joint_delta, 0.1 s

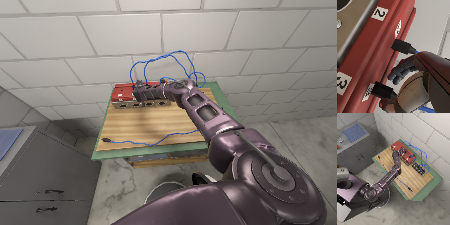R joints 77 15 -110 55 13 -50 32, 725 -148 149, 50 -72 -48, 81 59 -3, 31, tips 12 17 104, 20 61 105, 7 61 105, -8 34 52, -18 34 46. Torso joints 791. Base. Head -25 52. Camera 120 -34 644, 55 -26 -79, -43 -90 0

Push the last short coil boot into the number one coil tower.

R517508506558509452494501t500500500i500501500m498500500r500500502l501499503 B500500500
